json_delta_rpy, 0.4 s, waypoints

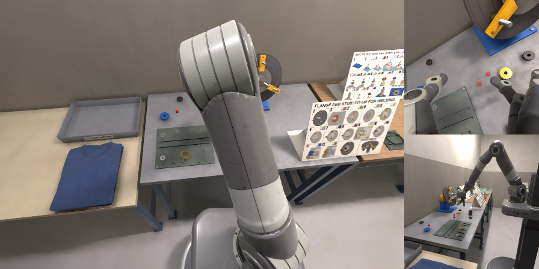R 673 35 1031, 62 4 -78, -33 -89 -31, 97, tips 0 -67 176, 30 124 157, 0 53 178, -30 125 157. Base. Head 0 54. Camera 14 157 1694, 59 0 -81, 0 -100 0

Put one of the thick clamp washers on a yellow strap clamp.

{"arm": {"position": {"x": -3.1, "y": 31.4, "z": -12.2}, "rotation": {"roll": -5.7, "pitch": 8.0, "yaw": 8.5}, "grip": 0.41, "thumb": {"thumb_x": 0.0, "thumb_y": 14.9, "thumb_z": 0.0}, "middle": {"middle_x": 0.0, "middle_y": -20.9, "middle_z": -17.6}, "ring": {"ring_x": 0.0, "ring_y": 0.2, "ring_z": 0.2}}, "base": {"forward": -0.1, "left": 0.0, "turn_left": 0.0}}
